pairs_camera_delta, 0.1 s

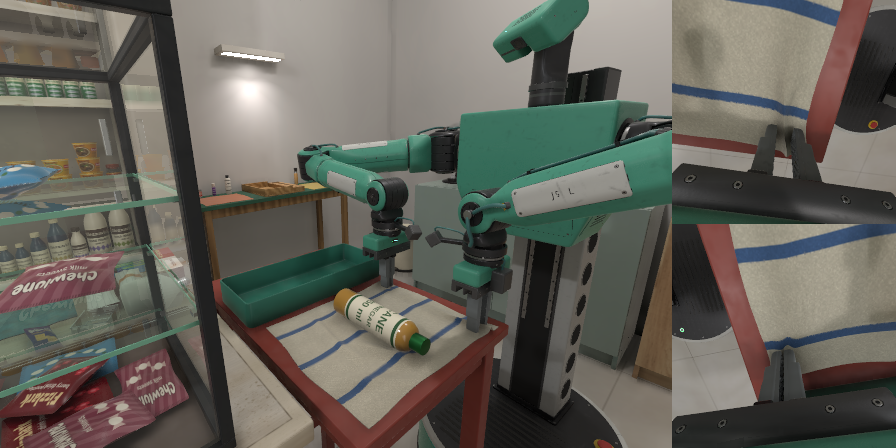R 121 136 756, 4 97 25, -79 18 -58, 2. L 258 178 582, 3 96 27, 79 -19 59, 17. Camera 347, -3 -96 -26

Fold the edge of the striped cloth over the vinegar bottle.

R: position x=-1 y=+2 z=+0 grip=-1 | L: position x=-1 y=+3 z=-1 rotation rx=+0.2 ry=+0.0 rz=-0.1 grip=-6
